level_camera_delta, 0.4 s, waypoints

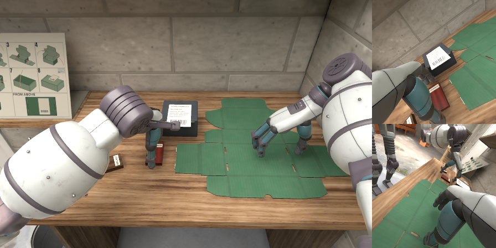R 265 505 474, 3 100 0, -100 3 3, 85, tips 21 6 154, 30 110 154, 6 111 154. L -100 520 503, -1 100 0, -3 0 -100, 100, tips 21 2 153, 30 -118 155, 6 -118 154. Base. Camera 1379, -1 65 76, 100 1 0

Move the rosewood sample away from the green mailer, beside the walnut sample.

R500499500500500500499t500500500i500500500m500500500 L501518500500500499501t500500500i500500500m500500500 B500500500
